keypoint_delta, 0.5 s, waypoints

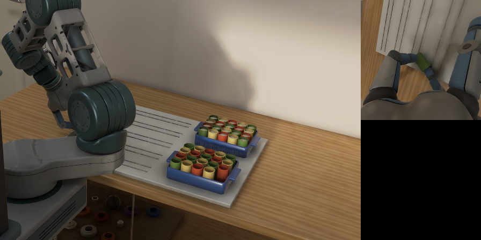R -226 717 1403, 47 82 32, -67 57 -46, 31, tips 0 -25 158, 124 0 138, 0 25 157, -124 0 138. Base. Camera 764, 4 44 90, 100 -9 0

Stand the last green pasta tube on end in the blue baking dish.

R504496503487512491513490509t500512500i499500501m500491500r501500501 B500500500
